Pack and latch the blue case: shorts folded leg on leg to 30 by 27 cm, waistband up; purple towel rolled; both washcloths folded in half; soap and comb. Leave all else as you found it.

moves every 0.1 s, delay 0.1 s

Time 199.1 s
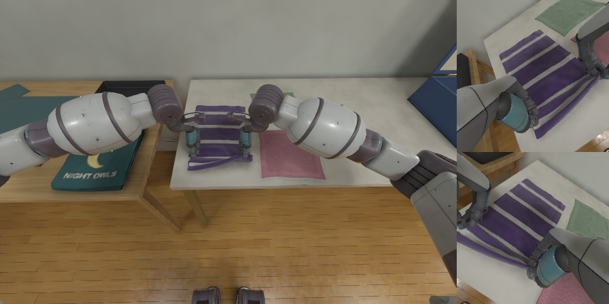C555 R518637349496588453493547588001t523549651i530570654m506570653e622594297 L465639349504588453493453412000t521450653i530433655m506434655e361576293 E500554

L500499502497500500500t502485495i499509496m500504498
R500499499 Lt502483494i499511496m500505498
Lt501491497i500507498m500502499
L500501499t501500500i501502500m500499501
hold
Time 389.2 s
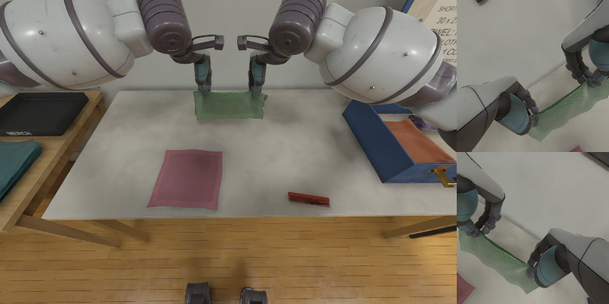C554 R523583373496600500494500600001t523550651i530571654m506571654e629561306 L480584374503600499492500400002t523450651i531427654m506427654e366544308 E500554

B500467500
B500466499
B500465499
B500464500
B500463500
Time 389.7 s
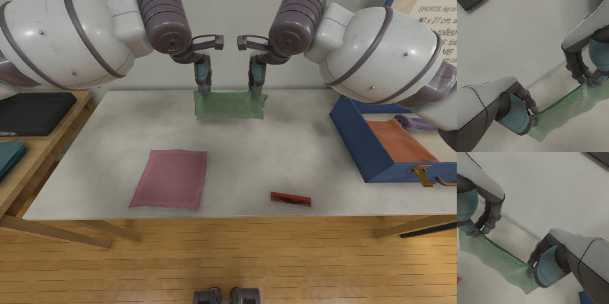C554 R523583373496600500494500600001t523550651i530571654m506571654e630561306 L480584374503600499492500400002t523450651i531427654m506427654e368544308 E500554

B500462500
B499462499
B499461499
B500461499
B500460500
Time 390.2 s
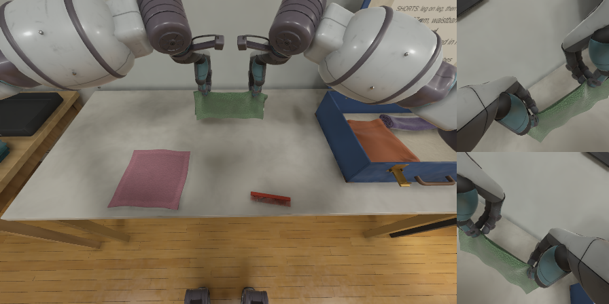C554 R523583373496600500494500600001t523550651i530571654m506571654e628561306 L480584374503600499492500400002t523450651i531427654m506427654e366544308 E500554

B500459500
B500459500
B500458500
B500458500
B500457499
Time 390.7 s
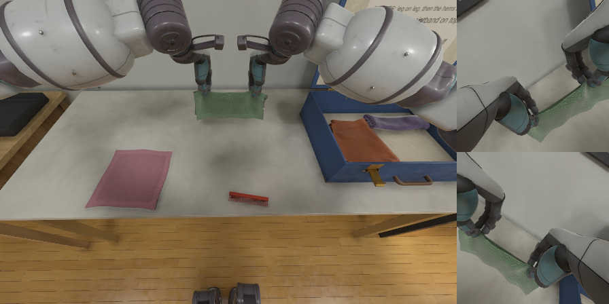C554 R523583373496600500494500600001t523550651i530571654m506571654e628561306 L480584374503600499492500400002t523450651i531427654m506427654e366544308 E500554

B500457499
B500457499
B500456500
B499456500
B499456500
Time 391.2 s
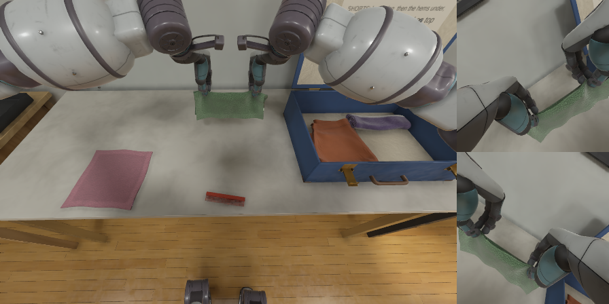C554 R523583373496600500494500600001t523550651i530571654m506571654e628561306 L480584374503600499492500400002t523450651i531427654m506427654e366544308 E500554

B500456499
B500455499
B500455500
B500455500
B500455500
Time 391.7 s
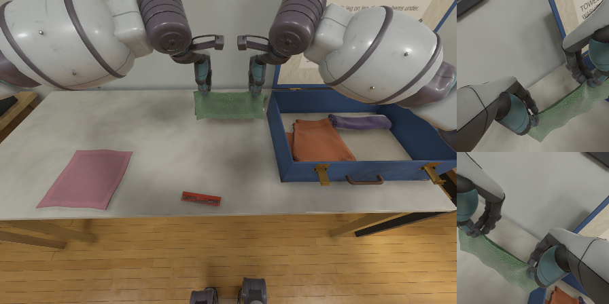C554 R523583373496600500494500600001t523550651i530571654m506571654e628561306 L480584374503600499492500400002t523450651i531427654m506427654e365544308 E500554

R500499500 B500455499
B500455499
B500455499
B500456500
B499456500
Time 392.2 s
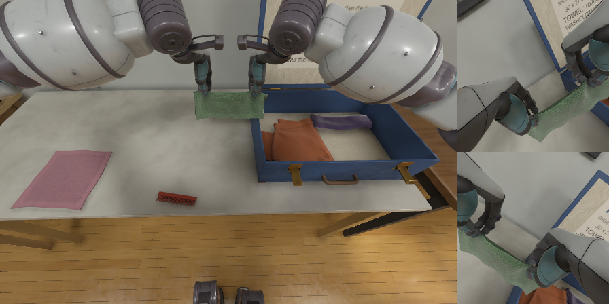C554 R523583373496600500494500600001t523550651i530571654m506571654e628560306 L480584374503600499492500400002t523450651i531427654m506427654e365544308 E500554

B499456500
B500456500
B500456500
B500456499
B500457499
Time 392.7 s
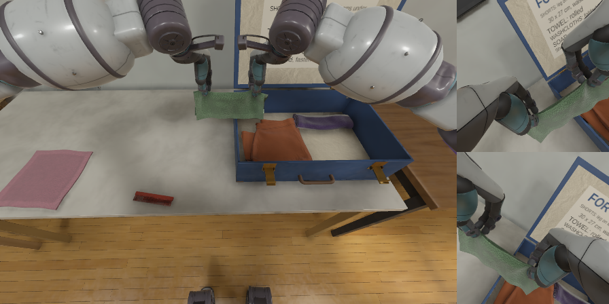C554 R523583373496600500494500600001t523550651i530571654m506571654e628560306 L480584374503600500492500400002t523450651i531427654m506427654e365544308 E500554

B500457499
B500458500
B500458500
B500459500
B499459499
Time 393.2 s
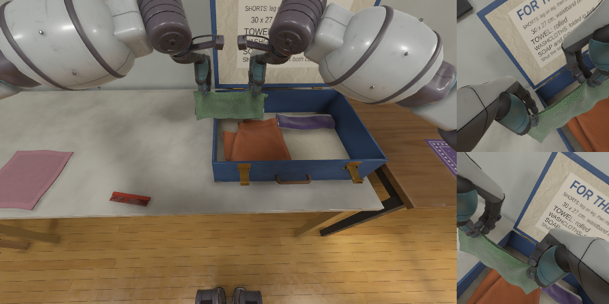C554 R523583373496600500494500600001t523550651i530571654m506571654e628560306 L480584374503600500492500400002t523450651i531427654m506427654e366544308 E500554

B499460499
B500461500
B500461500
B500462500
B500462499
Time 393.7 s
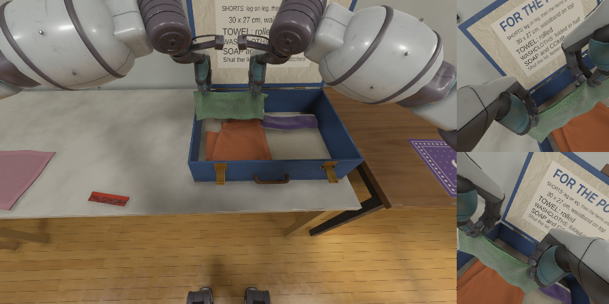C554 R523583373496600500494500600001t523550651i530571654m506571654e628560306 L480584374503600500492500400002t523450651i531427654m506427654e366544308 E500554

B500463500
B500464500
B500465500
B500466499
B500467499
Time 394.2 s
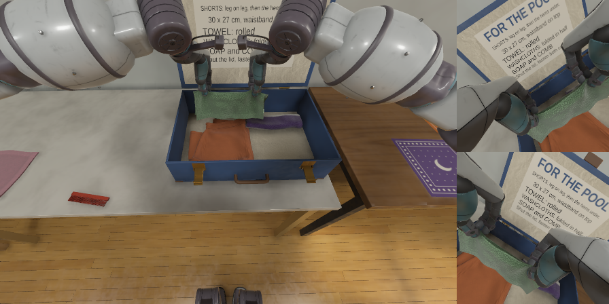C554 R523583373496600500494500600001t523550651i530571654m506571654e628560306 L480584374503600500492500400002t523450651i531427654m506427654e366544308 E500554

B500468500
B500468500
B500469500
B499471499
B499472500
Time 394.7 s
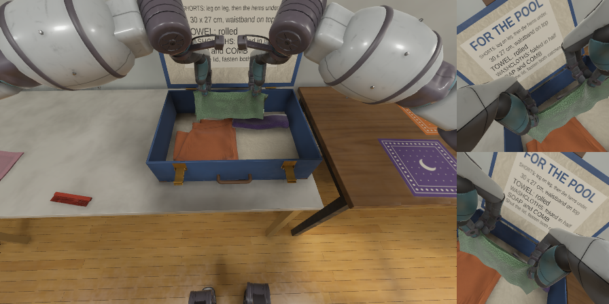C554 R523583373496600500494500600001t523550651i530571654m506571654e629560306 L480584374503600499492500400002t523450651i531427654m506427654e366544308 E500554

B500473500
B500473500
B500475499
B500476500
B500477500
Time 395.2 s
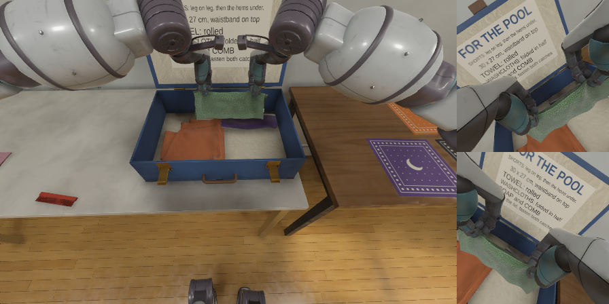C554 R523583373496600500494500600001t523550651i530571654m506571654e630560306 L480584374503600499492500400002t523450651i531427654m506427654e367544308 E500554

B500478500
B500479499
B500481500
B500482500
B500483500
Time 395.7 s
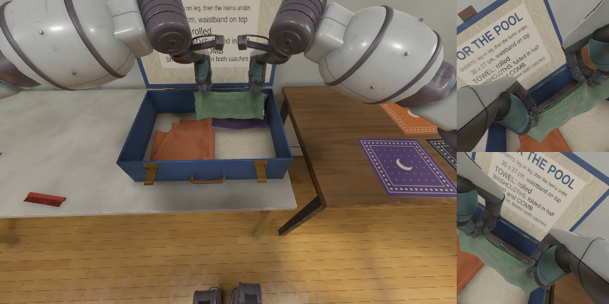C554 R523583373496600500494500600001t523550651i530571654m506571654e629560306 L480584374503600499492500400002t523450651i531427654m506427654e367544308 E500554

B500484500
B500486500
B500487500
B500488500
B500489500
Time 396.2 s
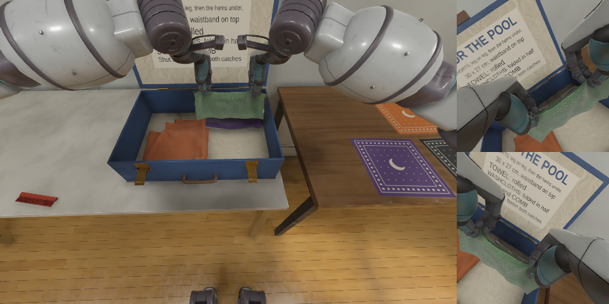C554 R523583373496600500494500600001t523550651i530571654m506571654e629560306 L480584374503600500492500400002t523450651i531427654m506427654e367544308 E500554

B500491500
B500492499
B500494500
B500495500
B500496500
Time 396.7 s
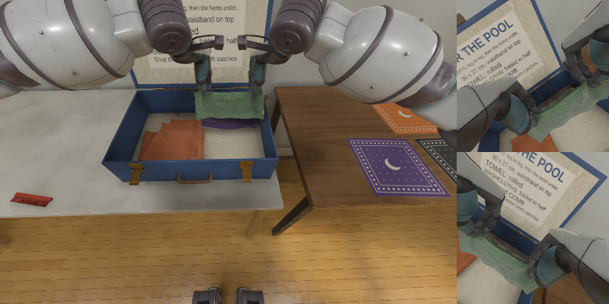C554 R523583373496600500494500600001t523550651i530571654m506571654e630560306 L480584374503600499492500400002t523450651i531427654m506427654e367544308 E500554

hold
hold
hold
hold
hold
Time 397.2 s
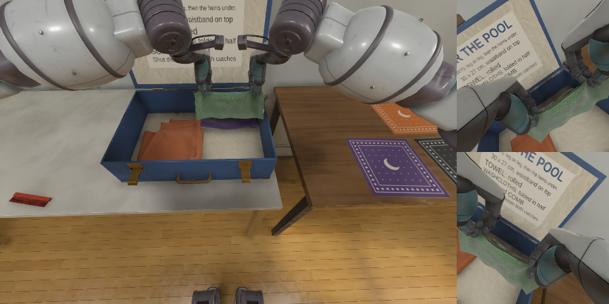C554 R523583373496600500494500600001t523550651i530571654m506571654e630560306 L480584374503600499492500400002t523450651i531427654m506427654e368544308 E500554

hold
R500502497 L500502497
R500504493499500500500 L500504493499500500500
R500507488498500499500 L499507488498500499500
R500508486497500499500 L499508485497500499500
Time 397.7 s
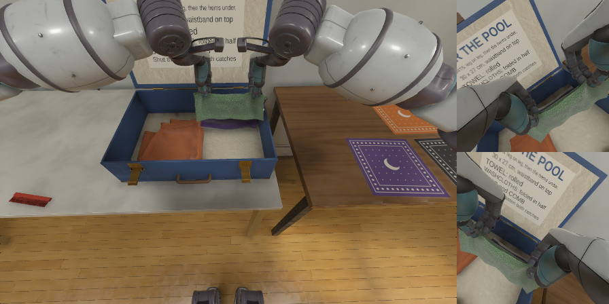C554 R523584372496600499494501600001t523550651i530571654m506571654e630561306 L480585372503600499492499400002t523450651i531427654m506427654e367544308 E500554

R499511484496499499500 L499511482497499499500
R499512483496499499500 L499512482496499499500
R500514482496499499500 L499514482496499499500
R500514483496500499500 L499515483496500499500m501506498
R500515485496500499500 L500516484496500500500e496504496
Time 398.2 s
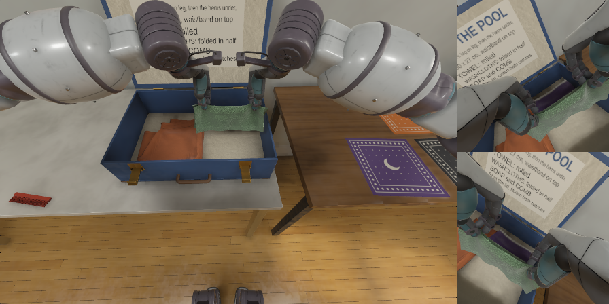C554 R523590363498600493493507600001t523549651i530571654m506571654e631563304 L479591363506600493493493400002t523450651i531427654m506427654e365547305 E500554

R499516486496499499500 L500516485496500500500e497503497
R500517487496499499500 L499516487496499499500t501482493
R500517487496500499500 L499517487496499499500
R500516489496500499500e502503497 L500517488496500499500
R500518489496500499500 L500518488496500500500
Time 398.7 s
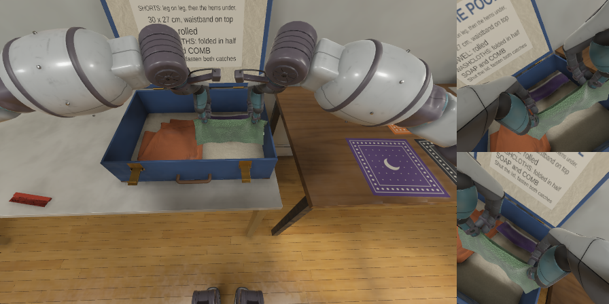C554 R523598356500599487493513599001t523549652i530571654m506571654e632567302 L479600355507599487494487401002t523450652i531428654m506428654e363550303 E500554

R501520489496500500500 L500520490496500500500
R501521489495500500500 L500521490495500500500
R501521491495500500500 L500521492495500500500i499514495
R500522493495500500500 L500521493495500500500
R500523496496500500500 L500523496496500500500e500508499
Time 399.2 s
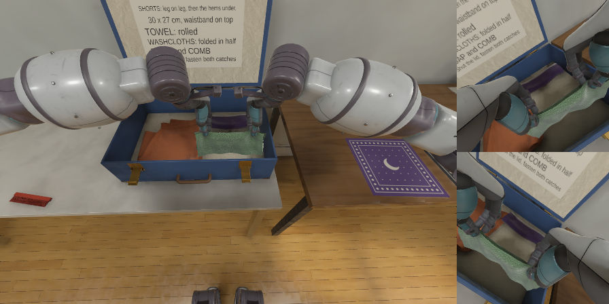C554 R523608351500598479493521597001t523549652i530571654m506571653e633571300 L479610350507597479494479402002t523450652i531428654m506428654e363555302 E500554

R500523499496500499500 L500522500496500500500e501507500
R500521503497500499500 L500521504497500500500e502507501
R500519508497500500500 L500519508497500500500
R500516514497500500500 L499516514497501500500
R500514519496500500500e493501506 L499513519496501500500
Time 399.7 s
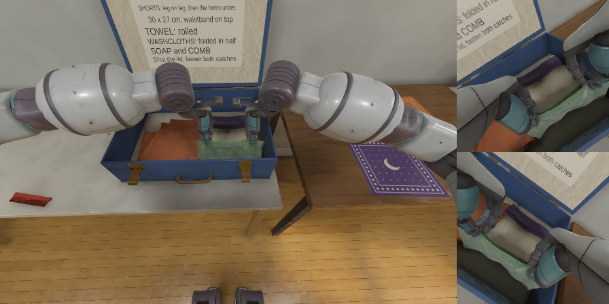C554 R523618352500596473493527596001t523549652i530571654m506571653e632575299 L480620351507596473494473404002t523450652i531428654m506428654e364559302 E500554

R500513521496500500500 L499512521496500499500i499514495
R500513521496500500500 L500513520496500499500
R500513520497500500500 L500513519497500500500
R500513519497501500500 L499513519497500500500m500505498
R500513518497501500500 L499513519497500500500
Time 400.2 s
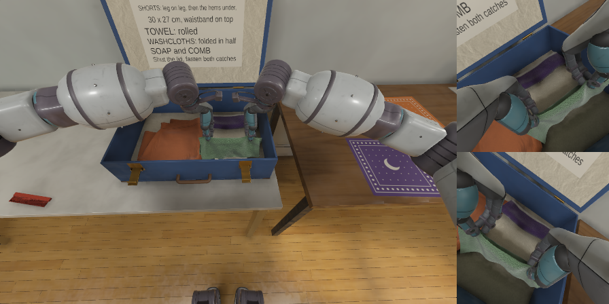C554 R523625362500594466493534594001t523549652i530571654m506570653e627577303 L479627361507594466493466406002t523451652i531429654m506428654e368562305 E500554

R500514518498500500500 L500514518498500500500e509503507
R500514518499500500500 L500514518498500500500e509502507
R500515518498500500500 L500514518m500505498
R500514517498500500500 L499514518498500500500
R500515517498500500500 L499515518498500500500t501480492
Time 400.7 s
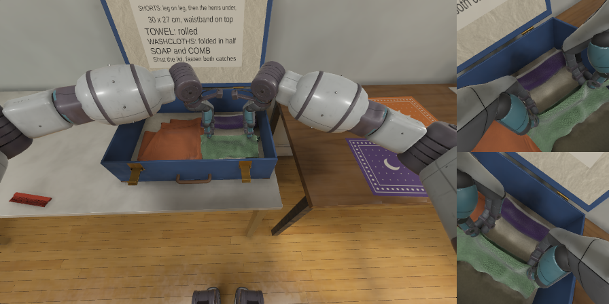C554 R523632371500592461493539592001t523549652i530570654m506570653e623579305 L479634370507592462493462408002t523451652i531429654m506429653e373564309 E500554

R500515518499500500500 L499514518498500500500
R500515518498500500500 L500514518
R500514518e489501507 L499514518499500500500
R500513518499500500500e490500507 L500514518498500500500
R500512518 L500512517
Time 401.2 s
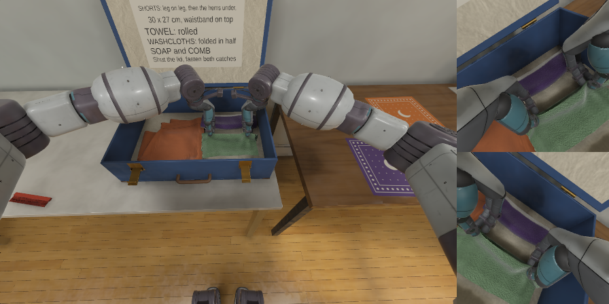C554 R523639380500591458493542591001t523549652i530570654m506570653e617581309 L479641379507591458492459409002t523451652i531429654m506429653e378567312 E500554

R500511515 L500510516
R500507512500500500500 L499507513
R500504509 L499504509
R500503505 L499502505
L500501502
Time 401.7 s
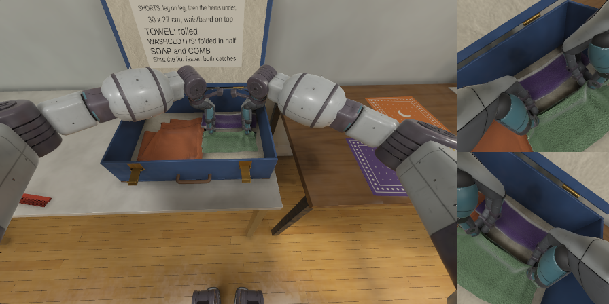C554 R522643386500590457493543590001t523549652i530570654m506570653e613582311 L479645386507590457492458410002t523451652i531429654m506429653e383569314 E500554

Rt501520493
hold
hold
Rm500494498
Ri499486495
Rt501520492
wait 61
Rt501518494i500488496m500495498 Lt501483494i499512496m500504498
Rt500507497i500494498m500499499 Lt499493497i499506498m500501499
R500500501t499497500i500501500m500503500 Lt498503500i499500500m500499501
Rt498494501i500503501m500504501 Lt498506501i499498500m500498501
Rt498494501i500504501 Lt498506501i500497501m500498501
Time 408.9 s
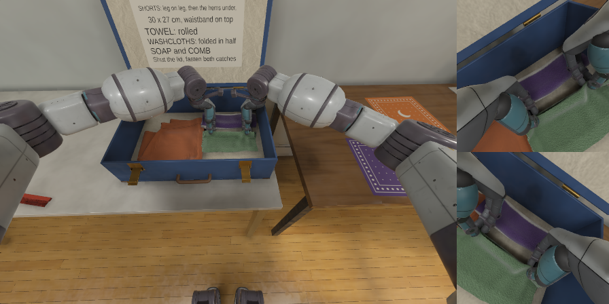C554 R522643386500591458493542590003t523548652i530571654m506571654e613582311 L479645386507590458492458409003t523452652i530429654m506428654e383570314 E500554

Ri500502500 L500499501t499505501
Rt499496500i500502499m500504500 Lt500504500i500497500m500497500
R500499500t500498500 Lt500502500m500496501
Rm500504500 Li500499500m500498500
hold
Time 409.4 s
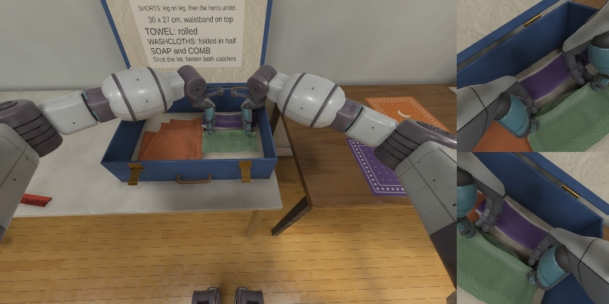C554 R522643387500591458493542590014t521541653i530575654m506575654e613582311 L479645386507590458493458409014t521459653i530425654m506425654e383570314 E500554

R500500501t500498500i500502501m500503501 L500500501t500502500i500498500m500499500
Rt500499500i500501501 Lt501500500i500500499m499500500
Rt500497500i500503500m501504500 L500499501t500503500i500497500m500497500
R500500501 L500499501m500497500
Lm501496500
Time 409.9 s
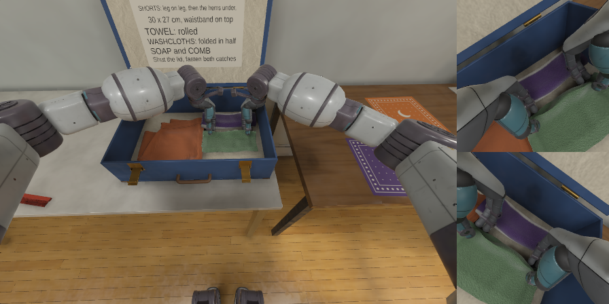C554 R523643387500591458493542590018t521539653i530577655m506579655e612582311 L479645386507590458493458409017t521461653i530424654m505424654e383569314 E500554

Rm500502500 Lm500499500
hold
Rm499500500
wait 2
Rm500499500
R500499501t500498500i500502500m500501500 L500499501t500502500i500498500m500498500e499496501
R500495502502500500500m500501501 L500495502502500500500e498494501
R500490503504500500500t500497500i500503500m500503501 L500490503504500500500t500502500i500498500m500498500
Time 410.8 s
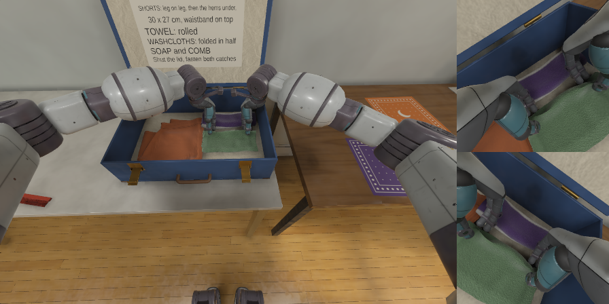C554 R523643387500591458493542590022t521537653i530579654m506580654e612582311 L479644387507590458492458409021t521463653i530421655m506421654e383569315 E500554

R500485502506500500500t500496500i500504501m500505501 L500486502506499500500t500504500i500496500m500496500
R500484500508500500500t500498500i500502500m500502500 L500484499508499500500t500502500i500498500m500498500
R500483498510500500500t500495500i500504500m500504499 L500483497510500500500t500505500i500495500m500495500
R500483496510500500500t501499500i500501500m500500499 L500483496510500500500t501502500i500498500m500498500
R500484494510499500500t501496500i500504500m500503500 L500484494510500500500t501505500i500496500m500496500
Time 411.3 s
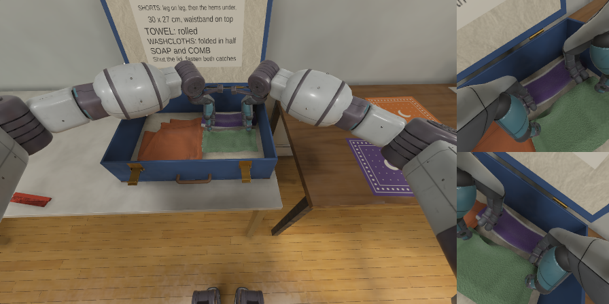C554 R523636388500595469493531595030t521533653i530583655m506584655e616580310 L479638387507595469493469405030t521467653i530417655m506417654e379566313 E500554

R500485492510499500500t500499500i500502500m500501500e514494492 L500485492510500500500t500501500i500499500m500499500
R500487490510500500500t500495500i500505500m500504500 L500487490510500500500t500504500i500496500m500496500
R500488489508500500500t500498500i500501500m500501500 L500488489509499500500t500502500i500498500m500498500
R500492489506500500500t500495500i500504500m500504500 L500492490506499500500t500505500i500495500m500495500
R500494493504500501500t500495500i500505500m500505500 L500494493504500500500t500505500i500495500m500495500
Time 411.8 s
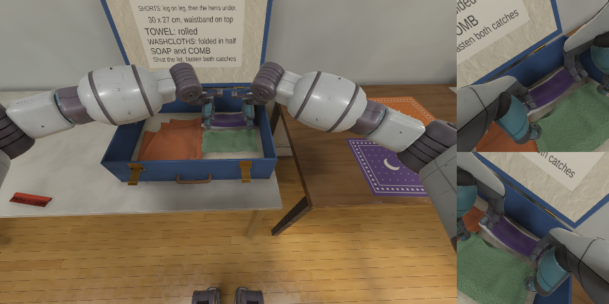C554 R523629385501599485493515599040t521528653i530588655m506588654e623579306 L479631384507599486494486401040t521472653i530412655m506412654e373565309 E500554

R500497497 L500498497
hold
hold
R500501500 L500500500
hold
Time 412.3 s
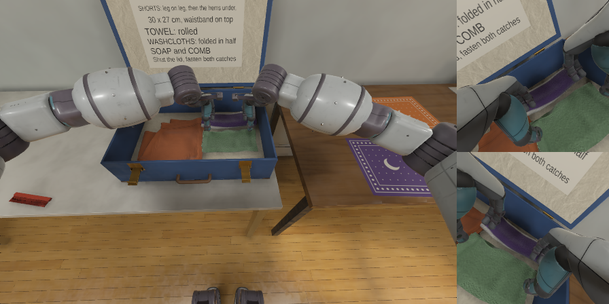C554 R522628383500599489493511599049t521523653i530593655m506593654e625579304 L479629382507599489494490401049t521476653i530407655m506407654e371565307 E500554

hold
R500497499t500499500m500501500 L500504496
R499494498 L500508492499500501500e499499500
R498490497t500498500i500502500m500502500 L500512487498500501500
R498487496i500501500m500501500 L501513485497500502500i500501500m500501500
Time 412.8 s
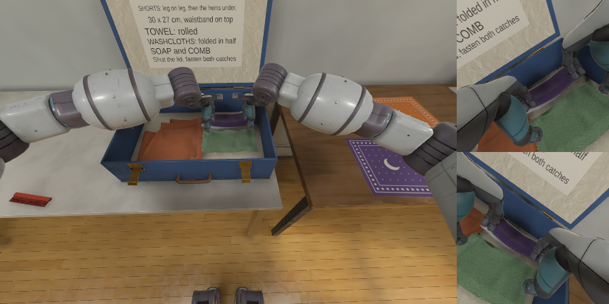C554 R522626382500599489493511599050t521523653i530593655m506594654e625578304 L479631381507599489494489401049t521476653i530407655m506407654e371565307 E500554

R498483496t500497500i500503500m500502500 L501515484496500502500
R497481496t500499500i500501500m500501500e501490503 L501515486496500502500
R497479496502499500500t500498500i500502500m500502500 L501514491497500501500
R498478497503500500500 L501512496498500501500t500499500
R498479496504500501500 L500511499
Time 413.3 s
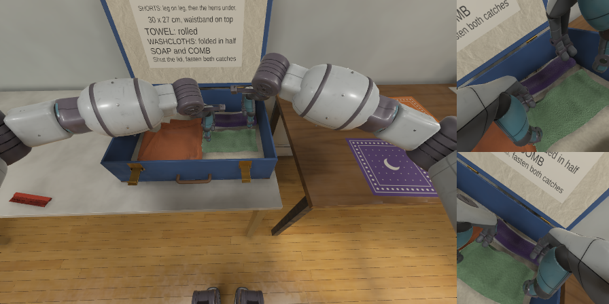C554 R521618380500600490492510599055t521521653i530596655m505596655e625575305 L479638374504598483494483402049t521477653i530408655m506408654e372567307 E500554

R498477497504500502500 L500508500
R498478497504500502500 L500507500
R498479498504500502500 L500505500
R499484499504500501500e504492500 L500504500
R500488499 L500502501
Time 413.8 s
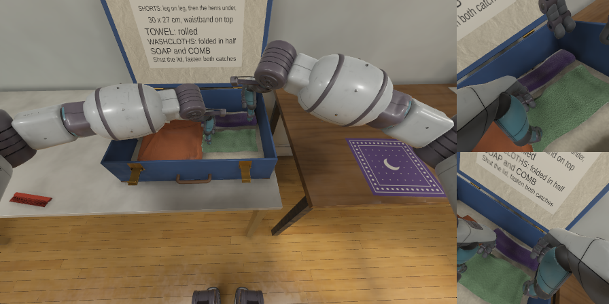C554 R520607379497600497492502600056t521520653i530596655m505597655e627572305 L479642373504598482494482402048t521476653i530408655m506408654e372569307 E500554

R500494499501500500500
hold
hold
L500501500
L500502500
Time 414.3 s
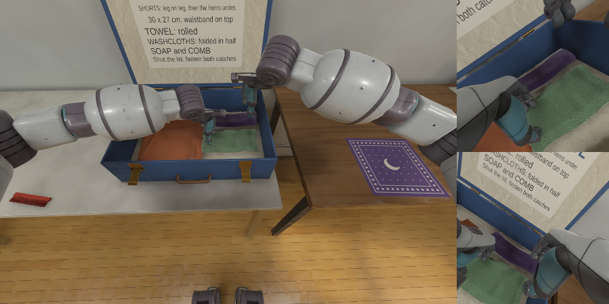C554 R520604379497600500492500600056t521520653i530596655m505597655e628570305 L479642374504598482494483402048t521476653i530408655m506408654e372569307 E500554

hold
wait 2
L500501500
L500502500
hold
L500501500
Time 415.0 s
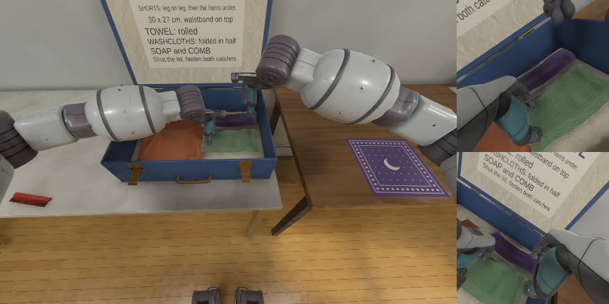C554 R520604379497600500492500600056t521520653i530596655m505597655e628570305 L479643374504598482494483402048t521476653i530408655m506408654e373570307 E500554

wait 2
L500501500
L500502500
hold
L500501500
hold
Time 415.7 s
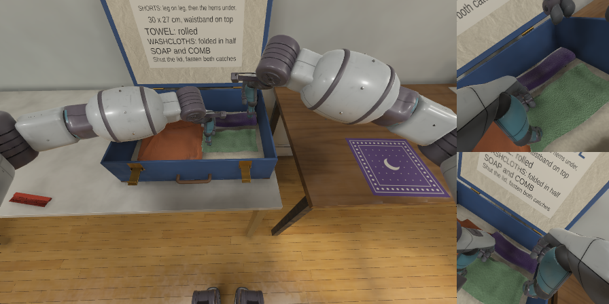C554 R520604379497600500492500600056t521520653i530596655m505597655e628570305 L479644374504598482494483402048t521476653i530408655m506408654e373570306 E500554

hold
L500502500
hold
L500502500
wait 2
L499502500
hold
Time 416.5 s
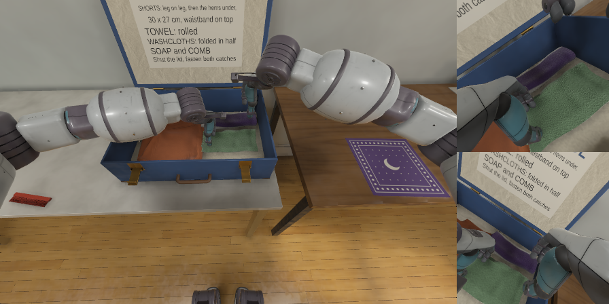C554 R520604379497600500492500600056t521520653i530596655m505597655e628570305 L479645374504598482494483402048t521476653i530408655m506408654e373571306 E500554

L500502500
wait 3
L500502500
hold
L500502500
hold
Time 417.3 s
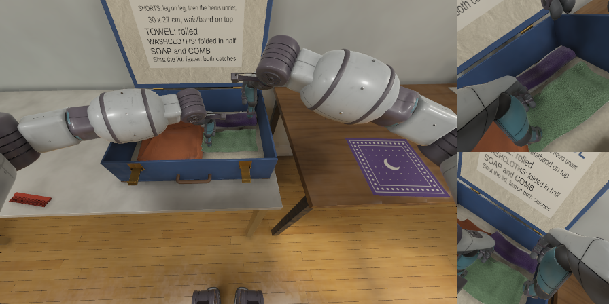C554 R520604379497600500492500600056t521520653i530596655m505597655e628570305 L479646374504598482494483402048t521476653i530408655m506408654e373571306 E500554

hold
L500502500
L500503500
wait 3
Lm501500500
L499502501
L499502502
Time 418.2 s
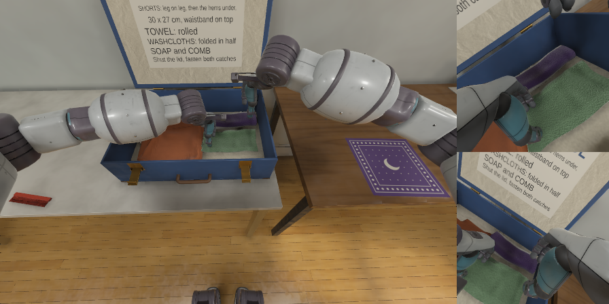C554 R520604379497600500492500600056t521520653i530596655m505597655e628570305 L479647374504598483494483402048t521476653i530408655m506408654e373572306 E500554

L500501503m500499501
L500501504e502496503
R500500501 L500501505
L500501505m499498501
L500501505
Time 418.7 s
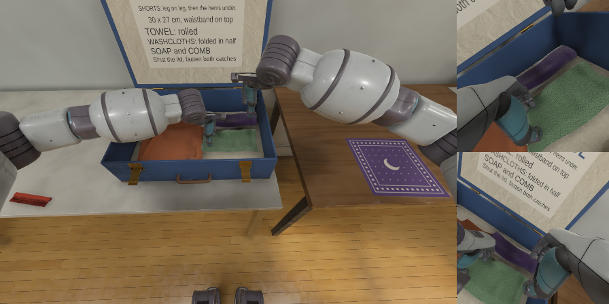C554 R520604379497600500492500600056t521520653i530596655m505597655e628570305 L479647375504598483494483402047t521476653i530408655m506409654e373571307 E500554

L500500506i500499500
L500500506m500497501
L500501505
L500501504m500496500
L500501503
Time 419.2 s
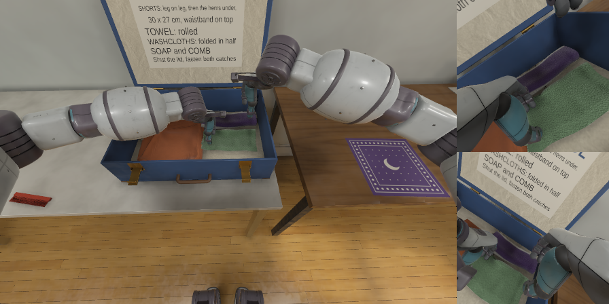C554 R520604379497600500492500600056t521520653i530596655m505597655e628570305 L479647378504598482494483402047t521476653i530408655m506409655e374571308 E500554

L500501503
Li499498500
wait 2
Li500499500
L500499500
L500497501
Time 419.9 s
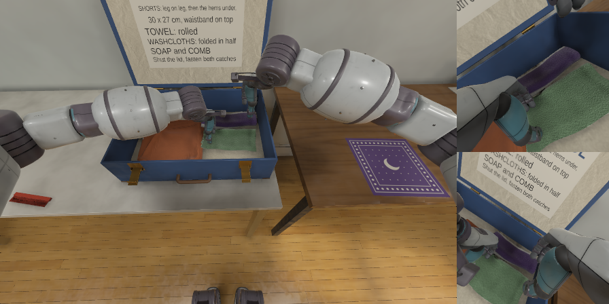C554 R520604379497600500492500600056t521520653i530596655m505597655e628570305 L479647379504598483494483402048t521476653i529407655m506407654e375571308 E500554

L500494501i501500500m499498501
L500491501
L500488500501500500500i500501500m500500501
L501486499503500500500i500501500m501502500
L501486497504500500500
